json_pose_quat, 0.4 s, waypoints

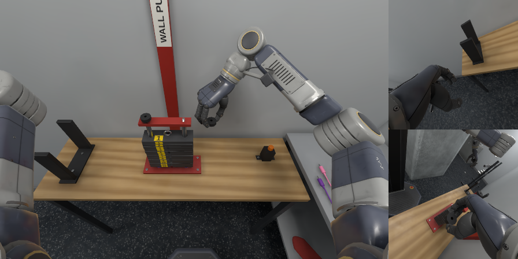R 494 -55 1045, -1 0 -100, -46 89 1, 24, tips 15 27 124, 24 67 125, 6 66 125, -10 42 56, -22 42 51. L 207 548 977, 1 1 -100, -89 -45 -1, 45, tips 15 -17 125, 23 -77 126, 6 -77 125, -10 -40 66, -21 -39 60. Base. Head 0 48. Camera 113 1 1421, 67 0 -74, 0 -100 0
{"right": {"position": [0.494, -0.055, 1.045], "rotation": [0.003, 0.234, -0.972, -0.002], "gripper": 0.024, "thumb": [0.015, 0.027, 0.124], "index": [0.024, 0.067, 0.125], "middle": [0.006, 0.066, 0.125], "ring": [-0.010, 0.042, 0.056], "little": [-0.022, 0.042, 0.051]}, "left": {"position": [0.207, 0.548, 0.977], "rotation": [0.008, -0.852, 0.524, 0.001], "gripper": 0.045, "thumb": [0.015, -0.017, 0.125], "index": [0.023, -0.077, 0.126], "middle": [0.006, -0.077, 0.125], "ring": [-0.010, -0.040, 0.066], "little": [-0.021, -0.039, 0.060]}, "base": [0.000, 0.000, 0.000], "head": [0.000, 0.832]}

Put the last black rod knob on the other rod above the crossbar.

{"right": {"position": [0.494, 0.011, 1.069], "rotation": [0.005, 0.372, -0.928, -0.002], "gripper": 0.010, "thumb": [0.017, 0.048, 0.118], "index": [0.023, 0.056, 0.122], "middle": [0.006, 0.056, 0.122], "ring": [-0.011, 0.042, 0.056]}, "left": {"middle": [0.006, -0.076, 0.125], "ring": [-0.010, -0.040, 0.065]}, "head": [0.002, 0.832]}
